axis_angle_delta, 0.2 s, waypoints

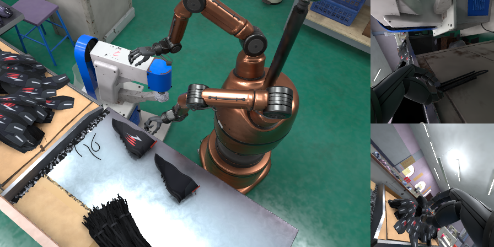R 573 -258 1033, 74 19 -64, 62 15 77, 24, tips 12 21 105, 18 58 105, 3 58 105, -11 58 102. L 536 -52 715, 50 49 -71, -70 71 0, 24, tips 13 -21 104, 19 -57 105, 5 -58 105, -9 -33 56. Camera 566 817 2192, -13 -51 -85, -98 18 4

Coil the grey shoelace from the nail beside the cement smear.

right position: 0.0 0.0 0.0; rotation: 0.23 0.84 0.48 0.1; gripper: 2.4; thumb: 0.0 0.0 0.0; index: 0.0 0.1 0.0; middle: 0.0 0.0 0.0; ring: 0.0 0.0 0.0
left position: 0.4 0.4 -0.3; rotation: -0.79 -0.60 0.10 0.1; gripper: 2.5; thumb: 0.0 0.1 0.0; index: 0.0 0.0 0.0; middle: 0.0 -0.1 -0.1; ring: 0.0 0.0 0.0
